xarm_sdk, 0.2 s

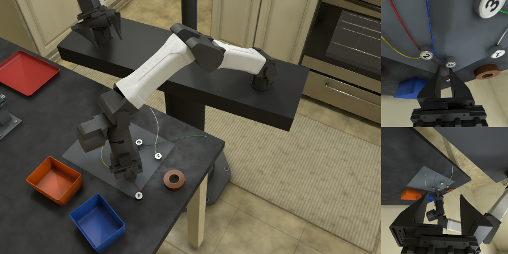R 213 -152 204, 37 51 -78, -56 79 26, 75. L 509 61 17, 34 31 -89, -66 75 1, 20. Camera 894 413 876, -56 -25 -79, -40 92 0
right.set_servo_cartesian([213.2, -152.5, 204.4, 161.7, 35.1, -155.6])
right.set_gripper_position(850)
left.set_servo_cartesian([508.9, 60.6, 16.7, 179.3, 27.7, -139.3])
left.set_gripper_position(226)

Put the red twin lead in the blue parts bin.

right.set_servo_cartesian([213.3, -152.5, 204.4, 161.7, 35.1, -155.6])
left.set_servo_cartesian([511.2, 58.5, 16.6, 180.1, 27.8, -139.1])
left.set_gripper_position(0)
